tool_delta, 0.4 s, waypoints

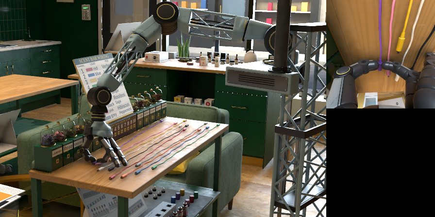R -266 685 1984, -3 98 -20, 90 -6 -43, 5, tips 0 -16 157, 30 118 162, 0 12 158, -30 119 162. Base. Camera 1569, 0 22 98, 100 -2 0

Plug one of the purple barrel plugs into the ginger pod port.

R499500496500500500495t500502500i500502499m500497499r500499500 B500500500
